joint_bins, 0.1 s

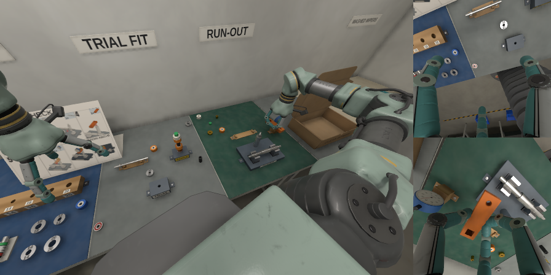R joints 108 91 -114 88 -122 102 59, 342 -631 134, 0 0 -100, 7 100 0, 20, tips 0 -28 145, 6 12 139, -5 12 139. L joints 107 36 -90 108 -113 117 -57, 455 150 292, 0 1 -100, 0 -100 -1, 142, tips 0 82 147, 71 -41 147, -71 -41 147. Torso joints 361. Base. Camera 91 -48 615, 57 -38 -73, -55 -83 0

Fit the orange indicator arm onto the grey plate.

129 131 133 143 121 137 140 9 128 128 128 128 128 128 128 128 128 128 128 128 128 128 128 128 255 128 128 128 128 128 128 128 128 128 128 128 128 128
